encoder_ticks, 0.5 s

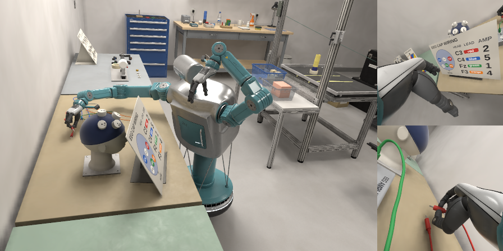R joints 90 66 -54 83 101 -35 -23, 749 -375 49, 46 25 -85, 78 36 52, 2, tips 18 34 106, 19 57 108, 7 45 63. L joints 167 45 -69 108 111 -115 70, 429 194 326, 0 0 -100, -100 0 0, 96, tips 15 12 123, 21 -106 124, 4 -106 125. Torso joints 33. Base. Camera 1441 915 793, -72 -54 -45, -63 77 8
3068,2800,1432,2992,3199,1652,1789,2,18,34,106,19,57,108,7,45,63,3946,2555,1260,3279,3309,738,2846,96,15,12,123,21,-106,124,4,-106,125,33,0,0,2048

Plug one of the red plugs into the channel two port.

3033,2829,1473,3068,3240,1633,1575,0,18,37,105,20,54,106,7,45,62,3946,2555,1260,3279,3309,738,2846,96,15,12,123,21,-106,124,4,-106,125,33,0,0,2048
